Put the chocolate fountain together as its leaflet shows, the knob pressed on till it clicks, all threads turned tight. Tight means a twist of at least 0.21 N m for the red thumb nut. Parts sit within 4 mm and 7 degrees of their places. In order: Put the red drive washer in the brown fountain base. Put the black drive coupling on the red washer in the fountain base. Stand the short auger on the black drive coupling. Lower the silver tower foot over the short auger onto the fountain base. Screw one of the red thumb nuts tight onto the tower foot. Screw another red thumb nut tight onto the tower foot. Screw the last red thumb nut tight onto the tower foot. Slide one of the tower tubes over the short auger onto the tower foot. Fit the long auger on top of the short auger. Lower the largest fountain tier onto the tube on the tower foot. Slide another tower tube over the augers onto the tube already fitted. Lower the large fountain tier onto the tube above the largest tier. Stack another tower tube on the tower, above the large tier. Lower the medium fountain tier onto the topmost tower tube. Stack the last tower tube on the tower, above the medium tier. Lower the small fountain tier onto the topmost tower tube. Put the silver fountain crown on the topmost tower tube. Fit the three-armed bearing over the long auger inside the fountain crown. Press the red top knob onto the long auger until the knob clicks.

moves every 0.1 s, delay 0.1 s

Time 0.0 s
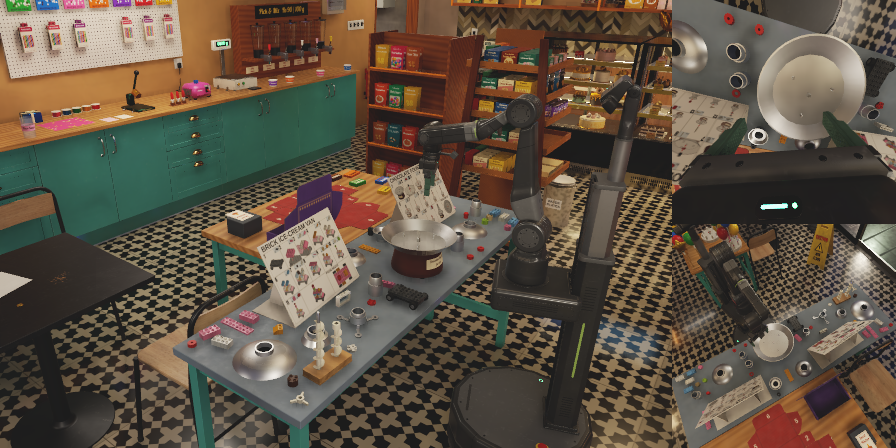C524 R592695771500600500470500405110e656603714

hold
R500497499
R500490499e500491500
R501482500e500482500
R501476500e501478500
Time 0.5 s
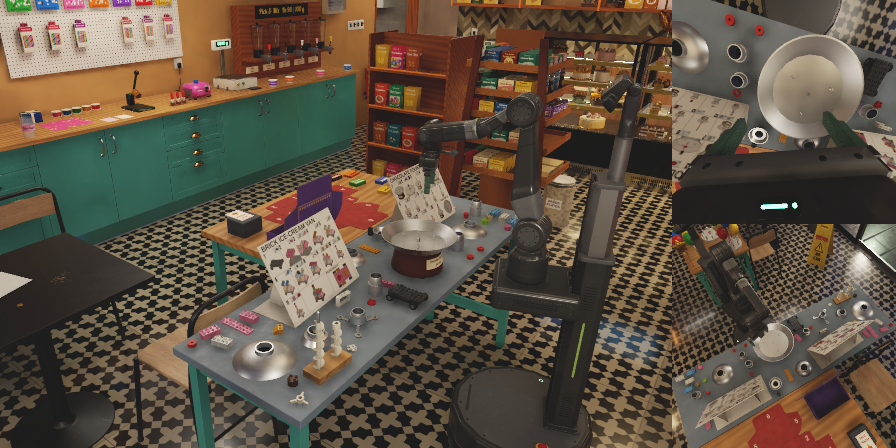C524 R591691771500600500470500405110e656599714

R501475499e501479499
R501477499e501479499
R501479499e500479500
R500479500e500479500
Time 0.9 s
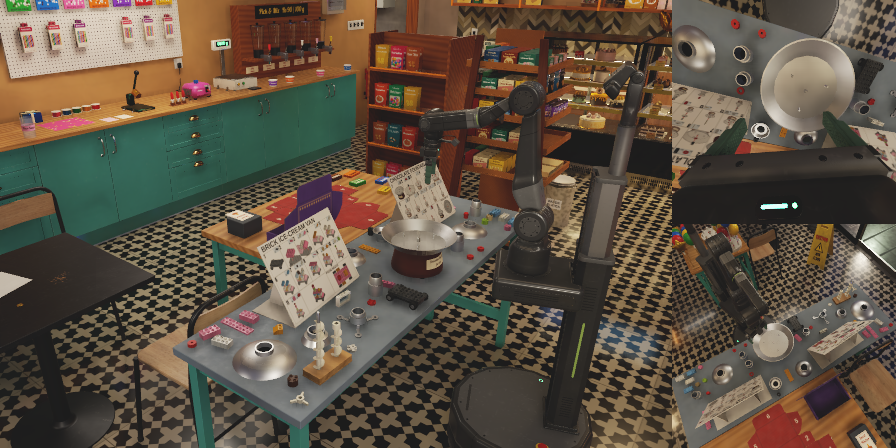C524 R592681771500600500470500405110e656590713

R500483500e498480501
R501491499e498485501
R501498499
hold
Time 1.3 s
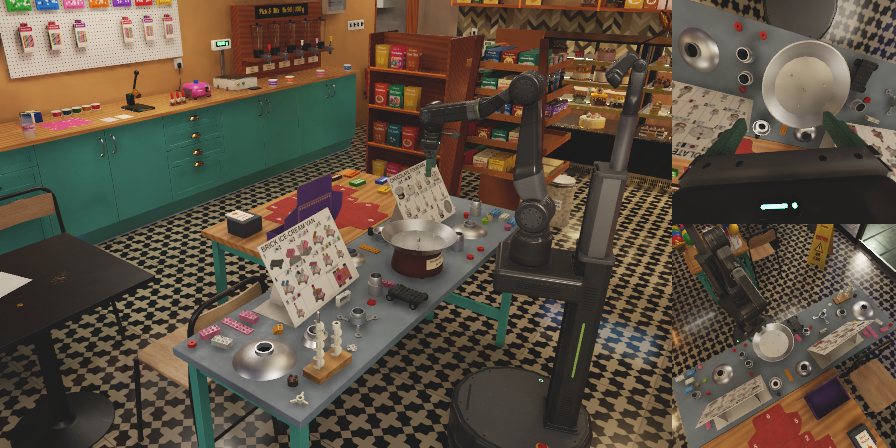C524 R592676771500600500470500405110e656584714

hold
hold
R502503504
R503509509500501500500
R505517518500503500500
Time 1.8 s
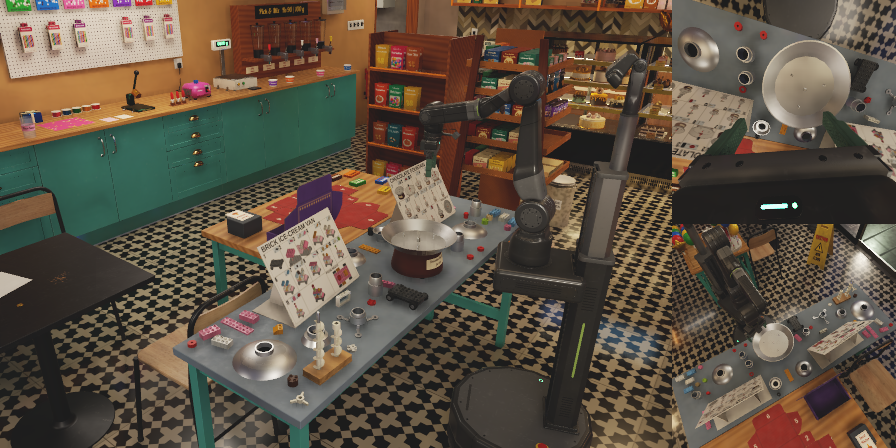C524 R592678773500600500470500405110e655584715

R507525526500503500500
R509533534500504500500
R510538539500505500500
R510540542501506500500
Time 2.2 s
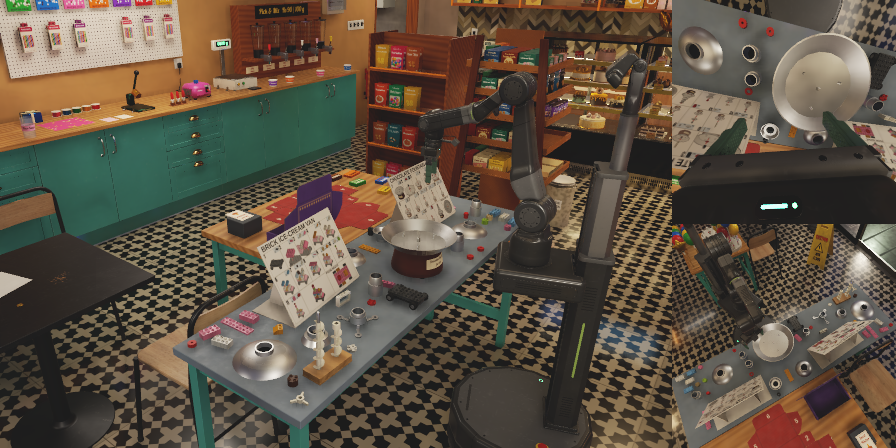C524 R595690785500600499464499407110e646588726

R509540542501505500500
R508541540501505500500
R507543537501506500500
R506546534501506500500
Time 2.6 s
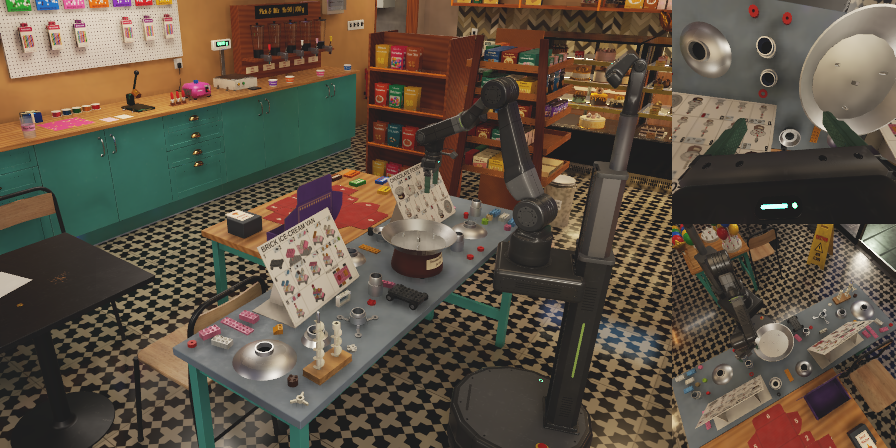C524 R599706802500600500458500409110e639594738

R505548531501506500500
R504551526500506500500
R503554520500506501500
R503556514501506501500
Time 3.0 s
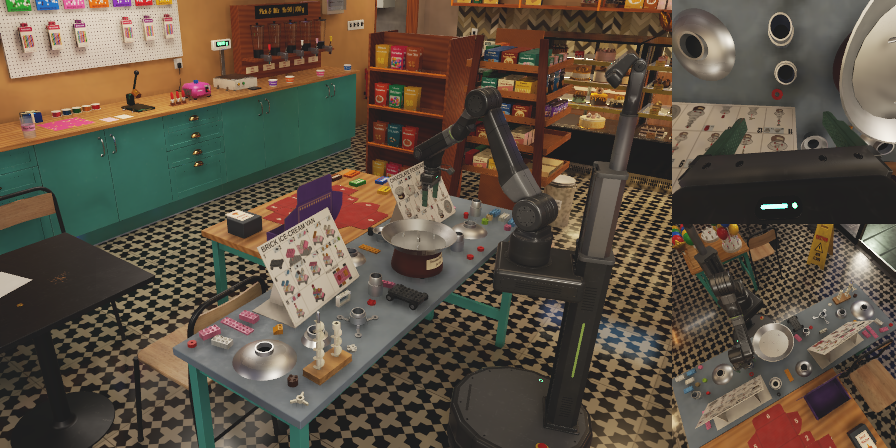C524 R601731817500600499448499414110e628610759

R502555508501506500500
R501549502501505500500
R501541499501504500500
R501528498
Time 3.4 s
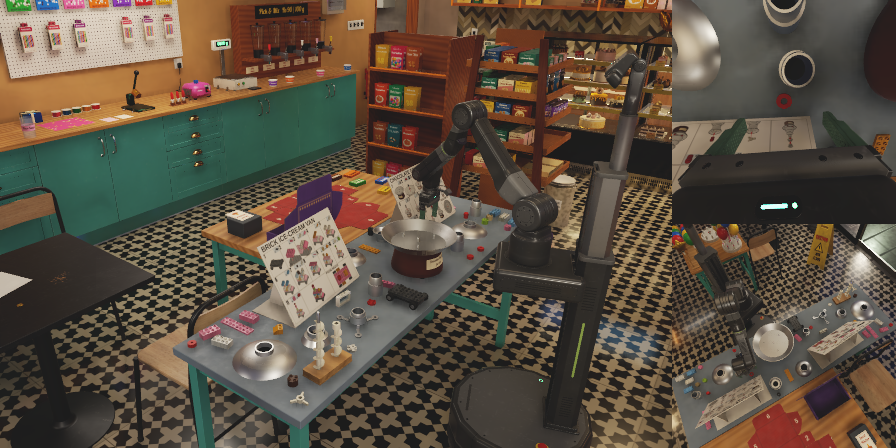C524 R602752820500600499442500419110e623620768

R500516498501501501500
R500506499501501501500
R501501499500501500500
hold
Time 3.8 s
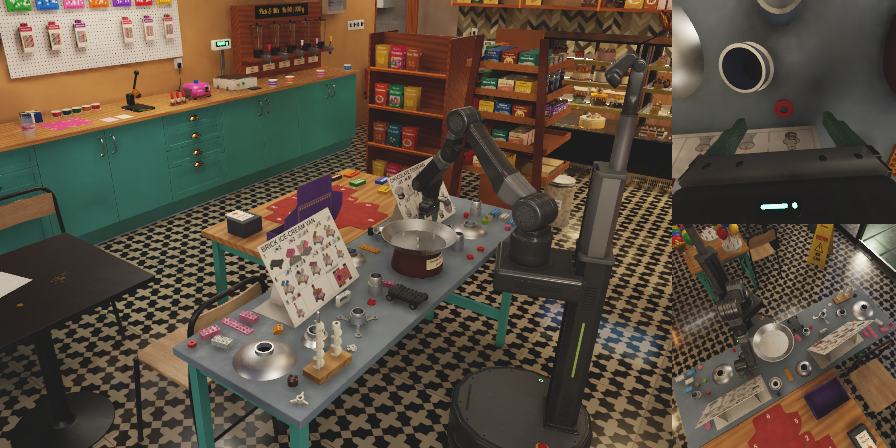C524 R602761820500600500440500420110e620626771

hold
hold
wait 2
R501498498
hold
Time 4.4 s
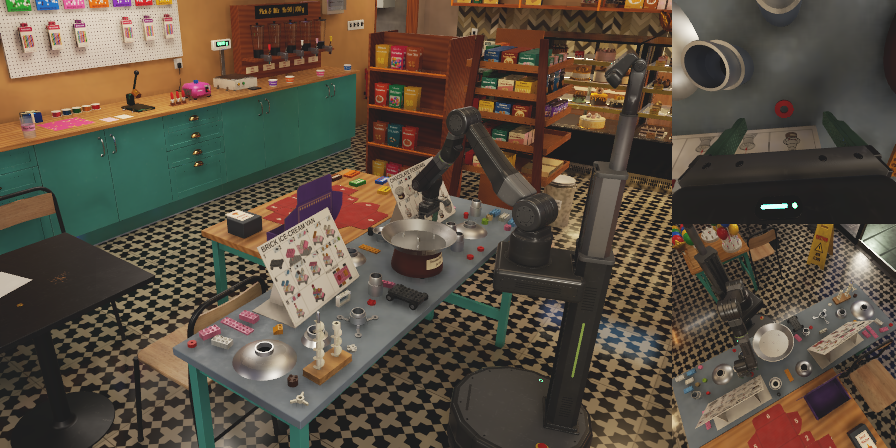C524 R602761820500600500439500420110e620626771

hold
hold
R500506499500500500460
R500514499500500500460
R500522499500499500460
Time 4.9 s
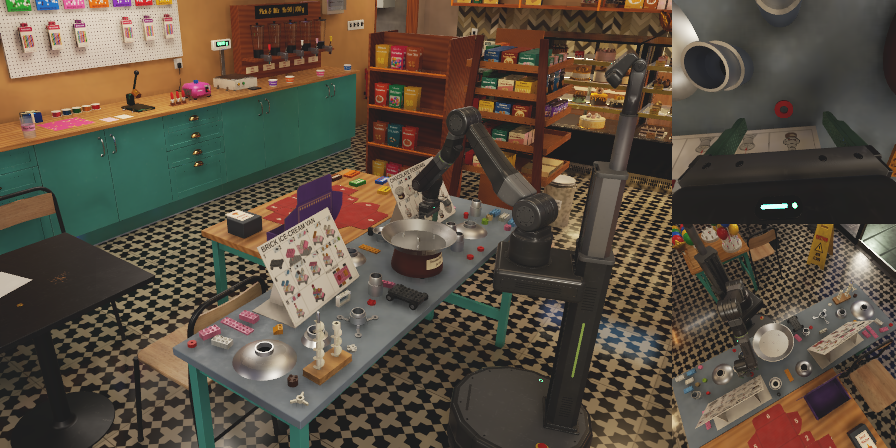C524 R602762820500600500439500420110e619626771

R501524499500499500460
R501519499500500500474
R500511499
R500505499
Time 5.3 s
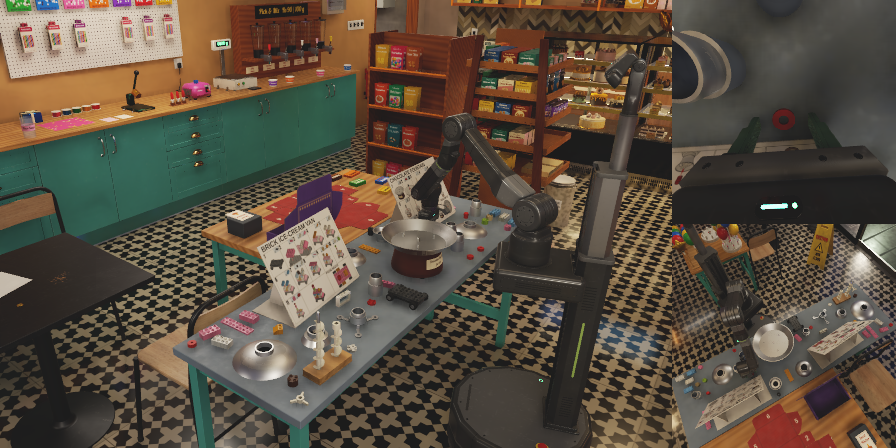C524 R602772820500600500440500420057e617633775

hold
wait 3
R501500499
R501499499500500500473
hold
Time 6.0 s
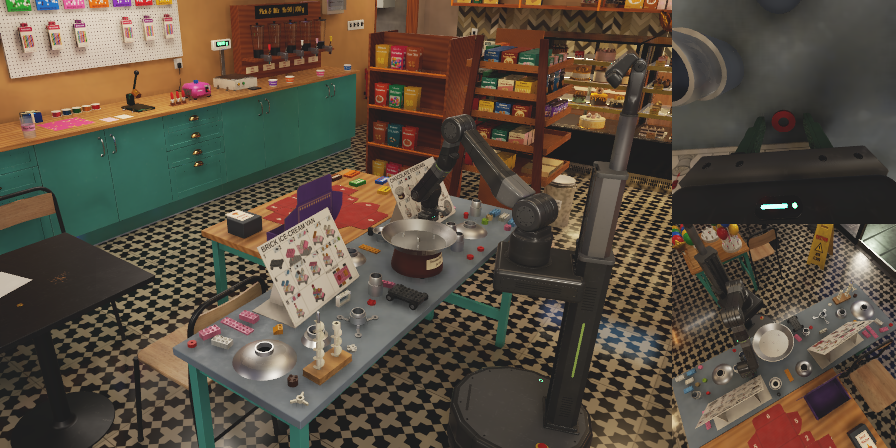C524 R602773820500600500440500420054e616634775

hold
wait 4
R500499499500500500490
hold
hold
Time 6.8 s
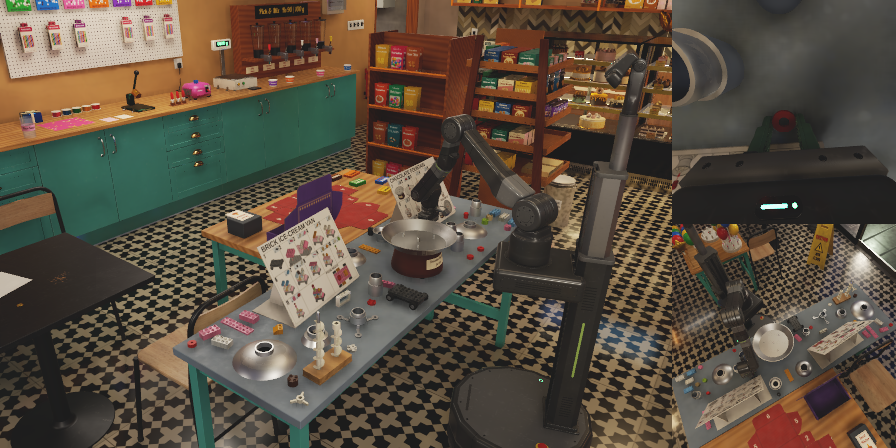C524 R602773820500600500440500420033e616634775

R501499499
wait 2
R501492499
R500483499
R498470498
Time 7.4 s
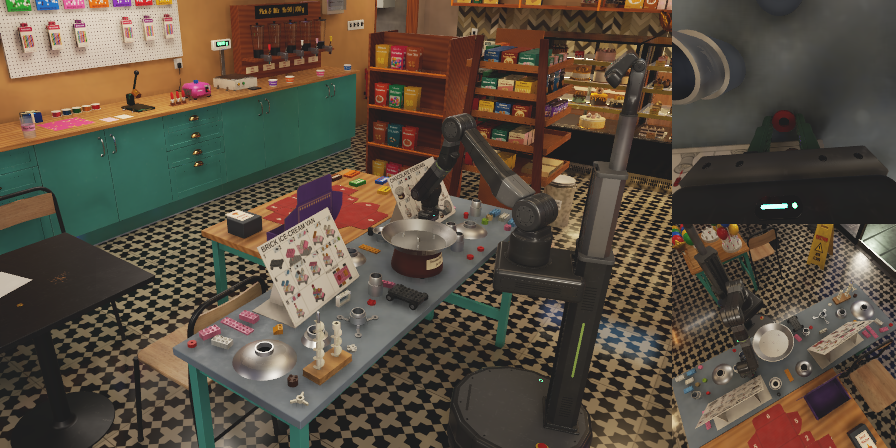C524 R602770820500600500440500420033e617632774

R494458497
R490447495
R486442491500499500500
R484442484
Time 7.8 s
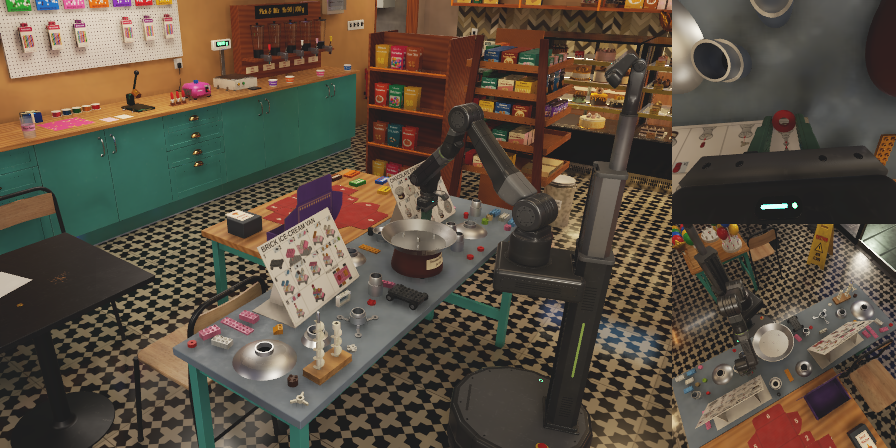C524 R598751819500600500440500420033e620622767

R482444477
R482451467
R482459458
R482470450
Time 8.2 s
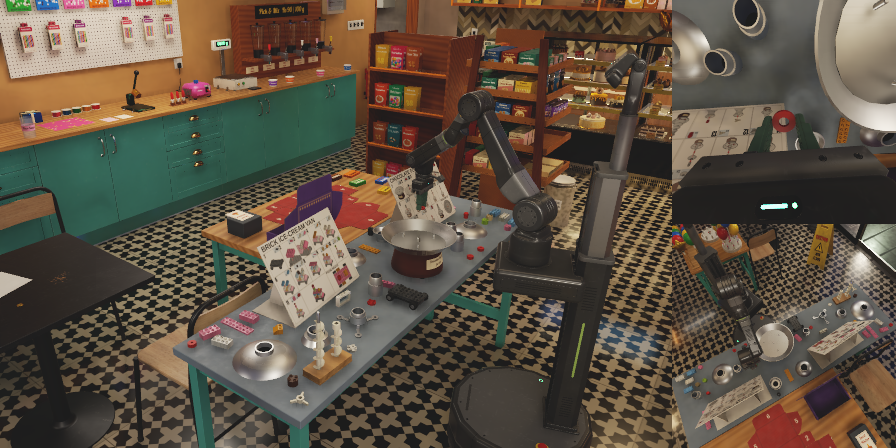C524 R589726805500600500441500420033e626604748

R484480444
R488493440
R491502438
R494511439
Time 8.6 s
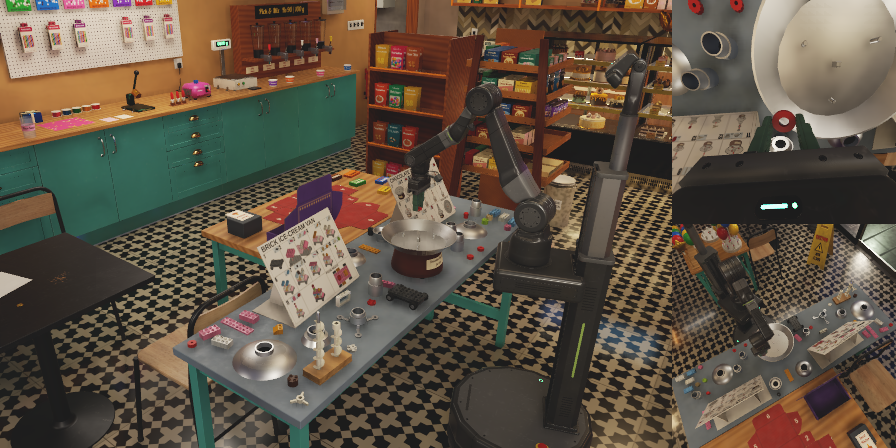C524 R583722779500600500441501420033e627597732

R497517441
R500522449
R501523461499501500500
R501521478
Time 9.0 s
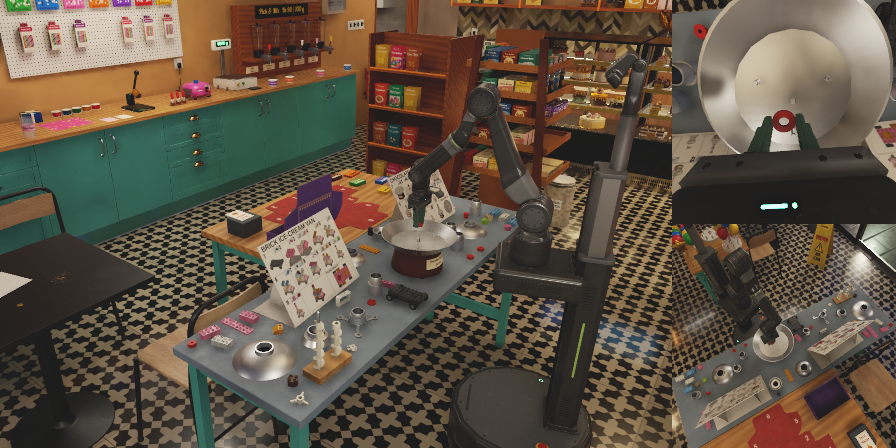C524 R582731757501600500440500420033e623597723

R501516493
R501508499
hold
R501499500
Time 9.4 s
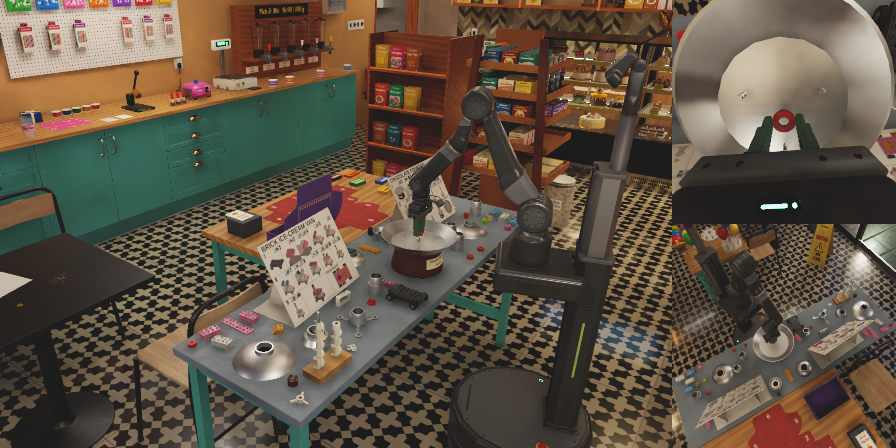C524 R581736755500600499440500420033e619599723

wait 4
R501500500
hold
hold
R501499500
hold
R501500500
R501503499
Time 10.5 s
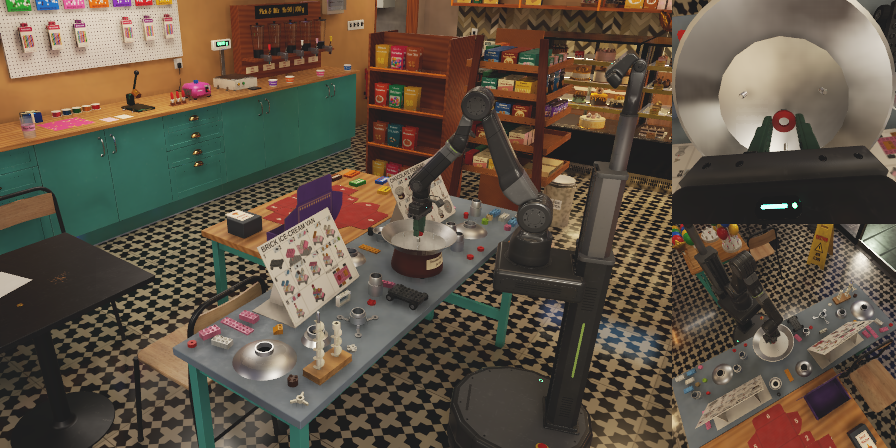C524 R582736755500600499440500420033e619599724

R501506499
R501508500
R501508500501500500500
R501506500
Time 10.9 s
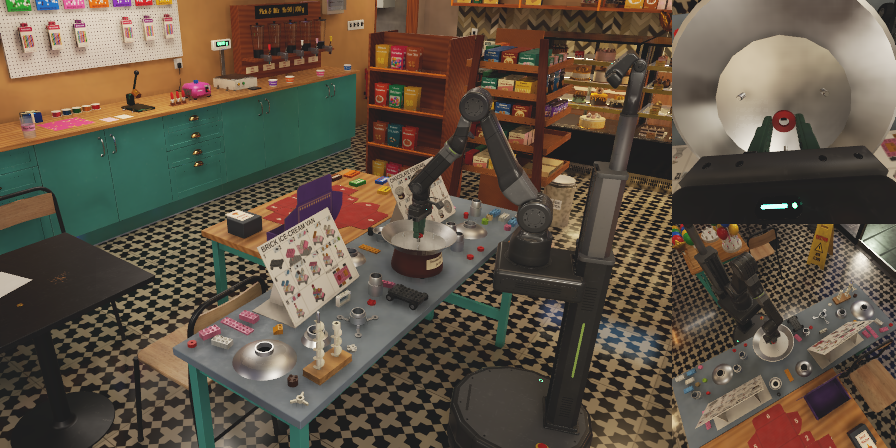C524 R582738755500600500440500420033e617600724

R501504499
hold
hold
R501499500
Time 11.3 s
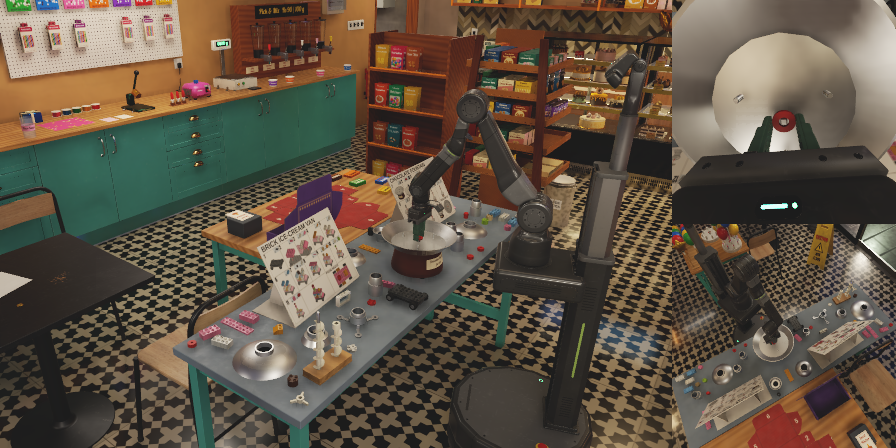C524 R582741755501600500440501420033e616602725

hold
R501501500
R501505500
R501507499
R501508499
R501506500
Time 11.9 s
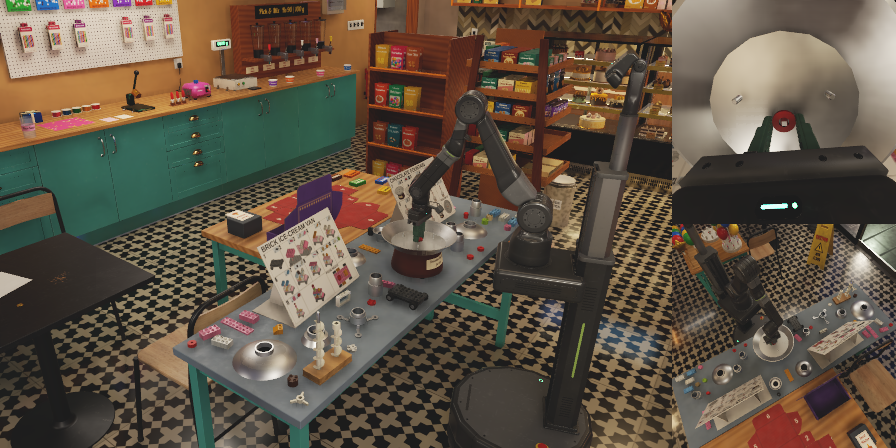C524 R582743755501600500440501420033e613603726

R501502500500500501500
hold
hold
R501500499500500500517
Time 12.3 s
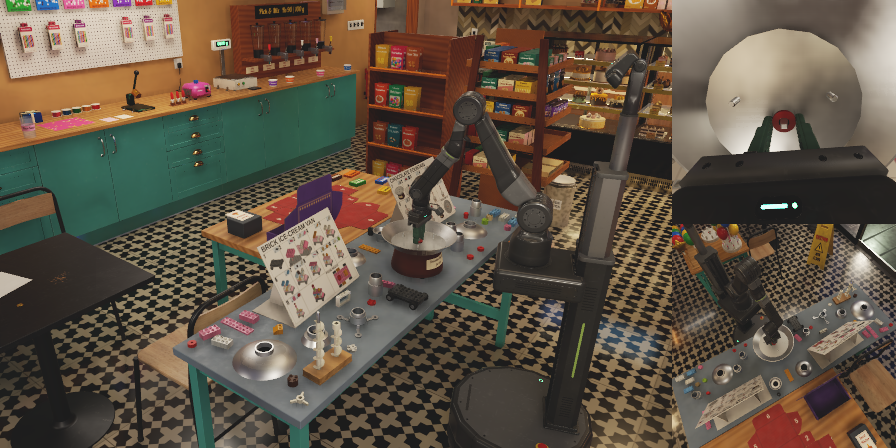C524 R582744755500600500440500420033e613603726

hold
hold
hold
hold
hold
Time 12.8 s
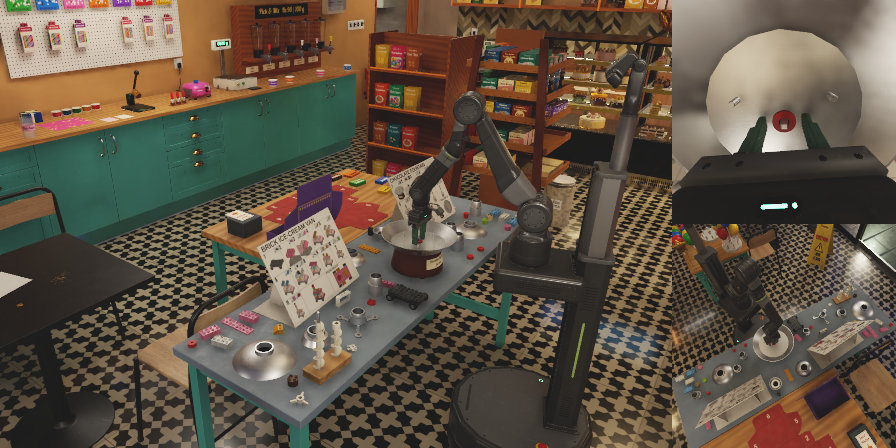C524 R582744755500600500440500420050e613603726

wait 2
R501494500
R500486500500500500497
R494474502
R486466505
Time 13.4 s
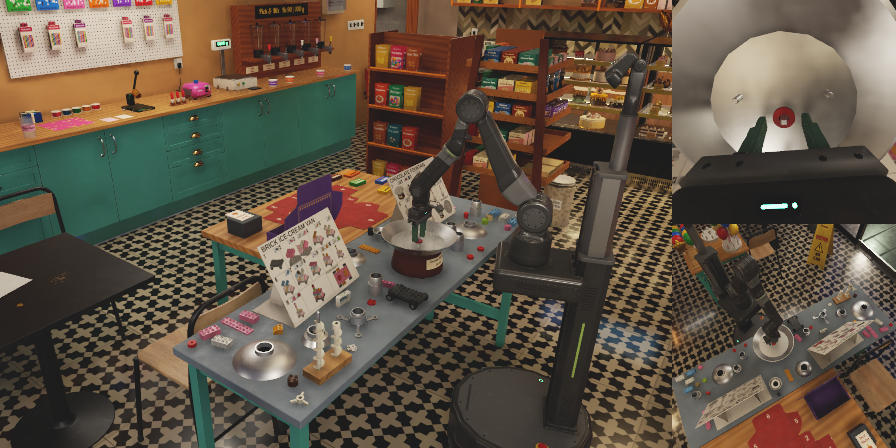C524 R581740756500600500440500420050e615602725

R472466512
R459471520501501500500
R454479529
R455486536500501501500
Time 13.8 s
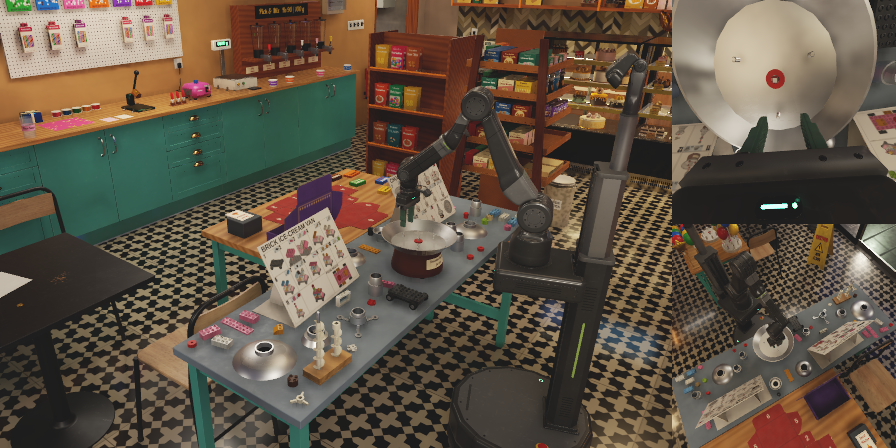C524 R567726763500600501439501421046e619599724

R459494542500501501500
R462501546
R466507549
R471512550
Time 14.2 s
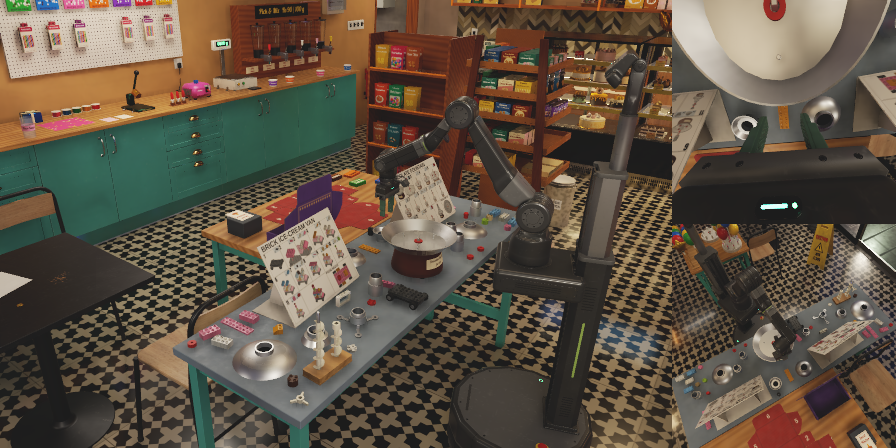C524 R547725785500600500438500421046e606613737

R475517551
R479521551
R483526550
R487530549
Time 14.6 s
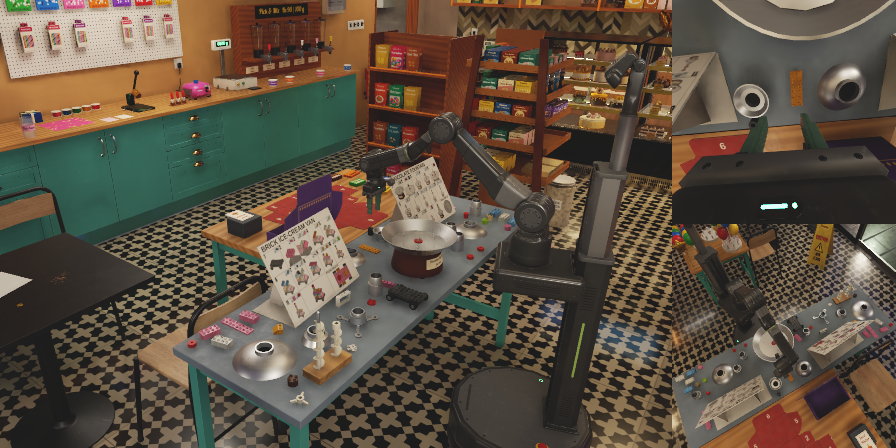C524 R538735808500600500438500421046e597632751

R493534547
R499537544500499500500
R503536536
R506533528
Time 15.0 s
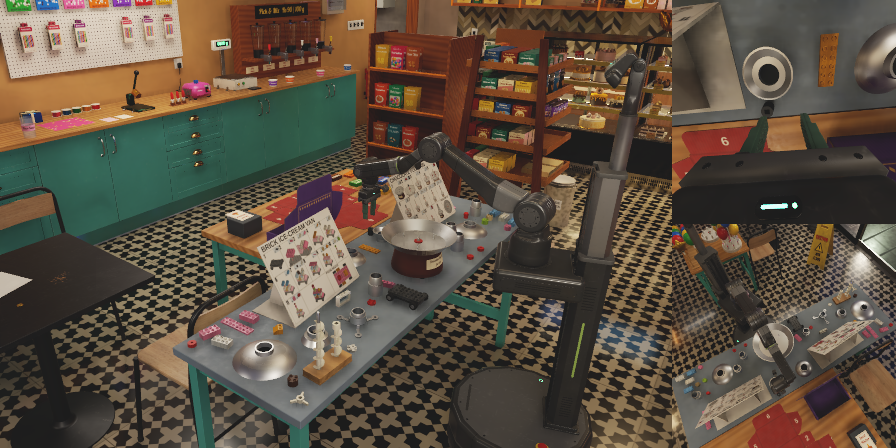C524 R536751827500600500439500421046e593653764

R506523518501499500500
R504513510
R502505504
hold
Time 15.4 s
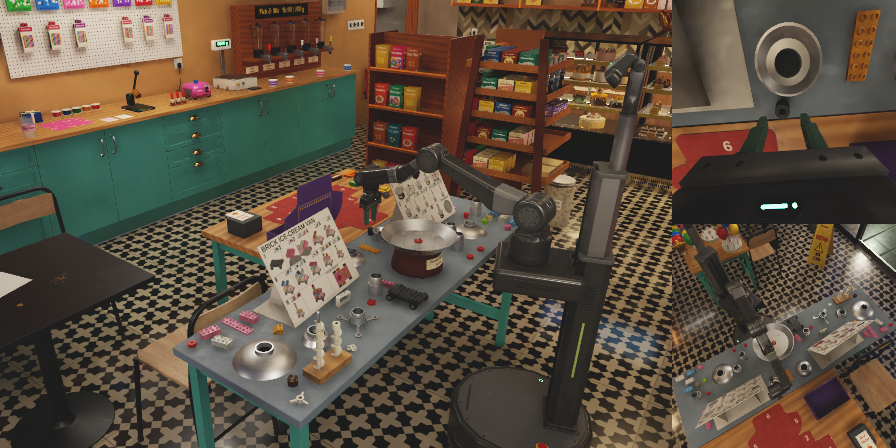C524 R538758833501600500440500420046e592661768

hold
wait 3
R500498498
hold
hold
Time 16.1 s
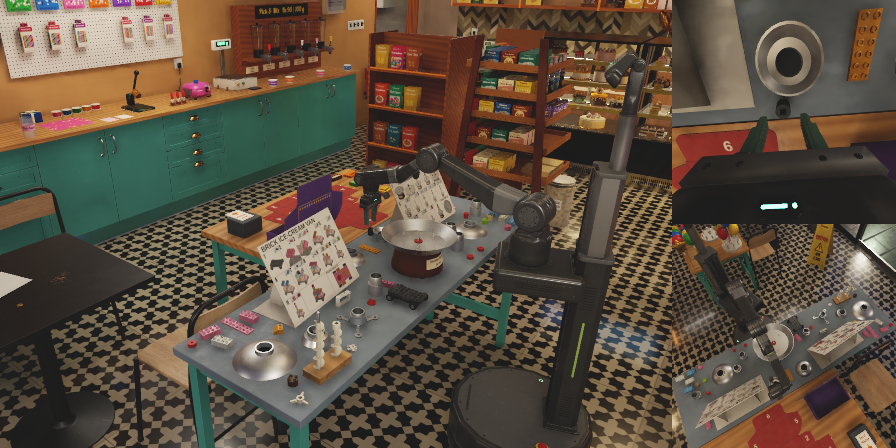C524 R538758833500600500440500420046e593661768

hold
R502504499
R503510498
R503517498
R502521499500500501500
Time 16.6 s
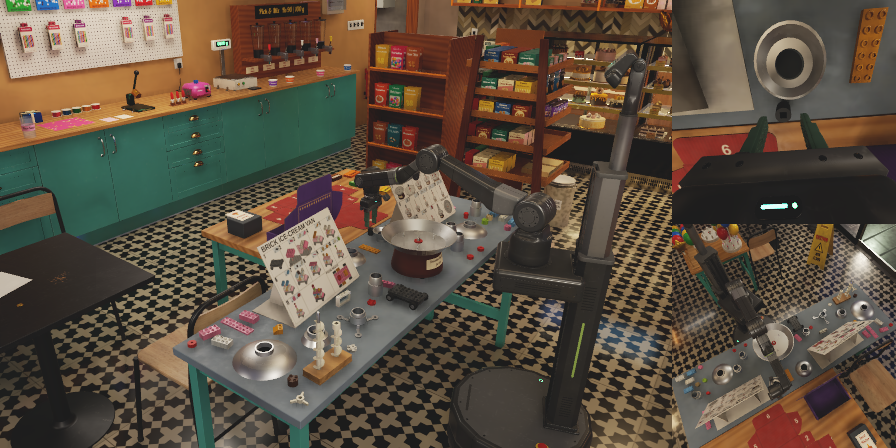C524 R539763833500600500440500420046e592663768

R502519499
R501513499
hold
R500501499
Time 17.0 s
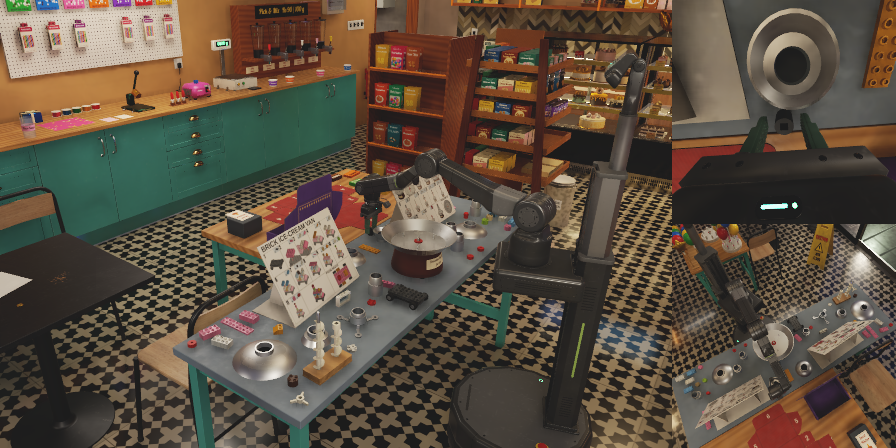C524 R539769833500600500440500420046e592667769

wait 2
R501498499500500500460
R501498499500500500460
R501499499500500500460
hold
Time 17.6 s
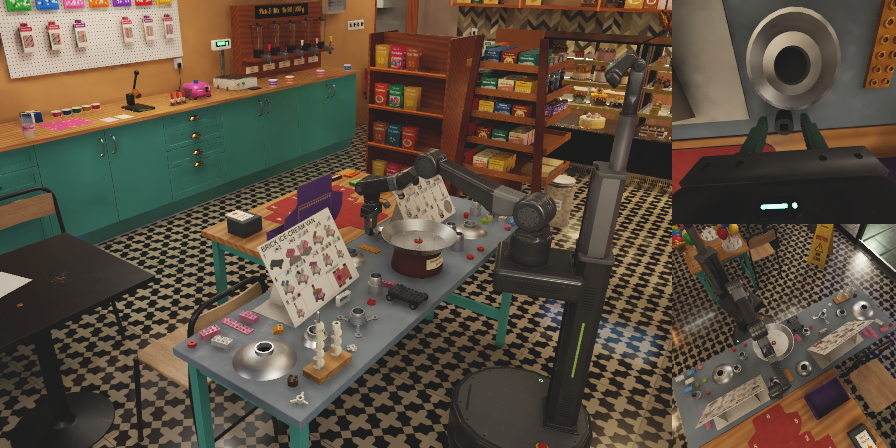C524 R539769833500600500440500420040e592667769

R501499499500500500460
hold
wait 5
R500492498
R499484499
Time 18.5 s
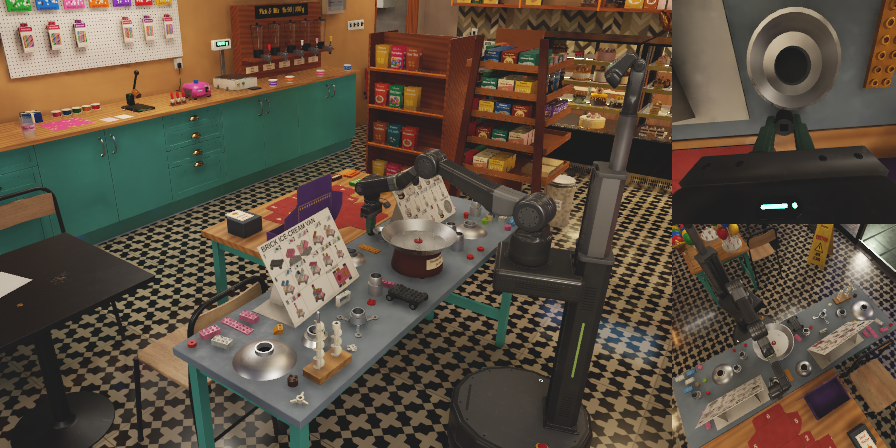C524 R539769833500600500440500420024e592667769

R494473501
R488463503
R483452504
R483445503
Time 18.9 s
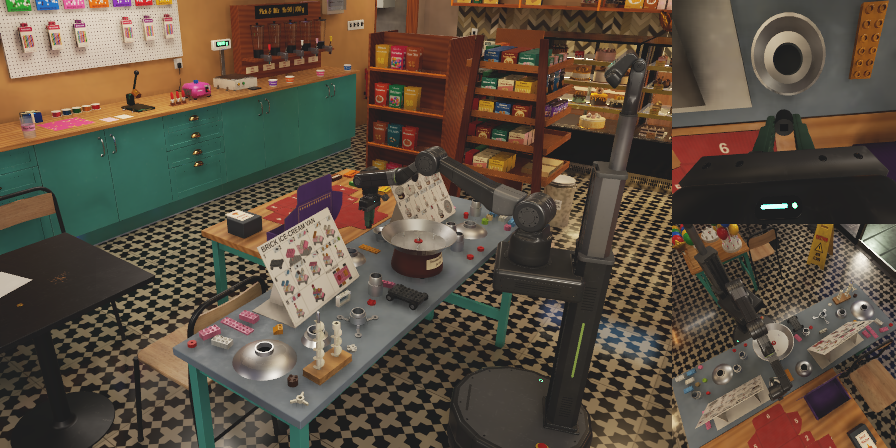C524 R536758834500600500440500420024e592664768

R491441500
R500439497
R507438495
R512439495500501500500
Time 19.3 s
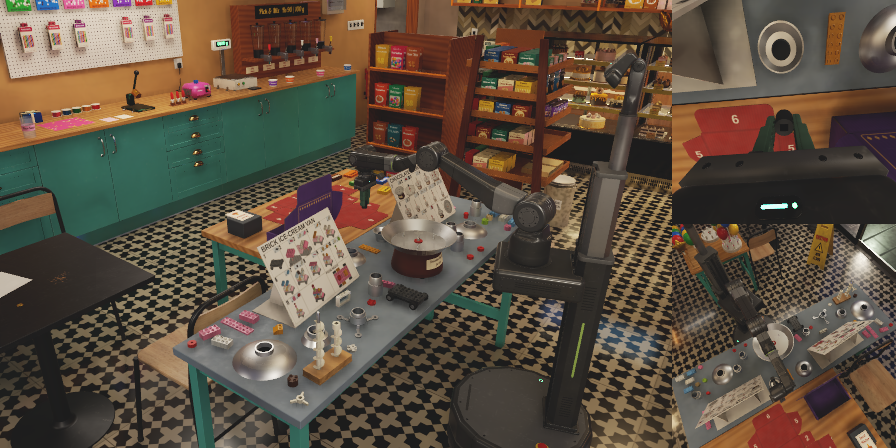C524 R532733835500600500440500420024e593657766

R517441497
R523443498500500500500
R531447499
R538452500
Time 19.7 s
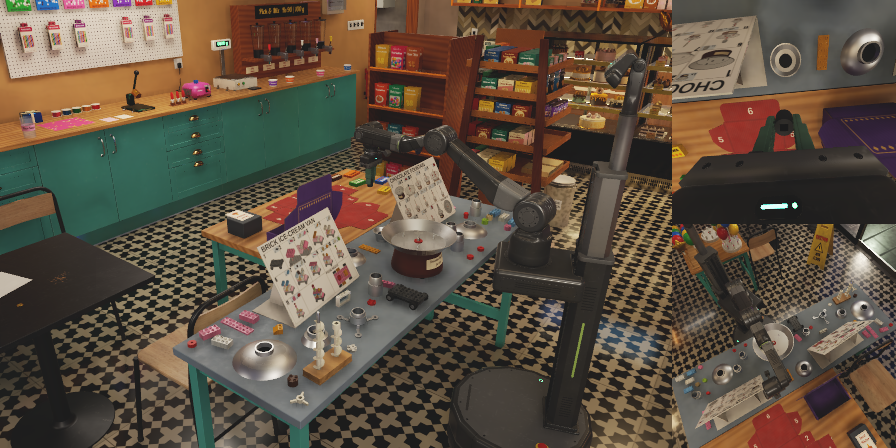C524 R540704834499600500439500420024e602635762

R545460502
R551467503
R555475504
R558483505
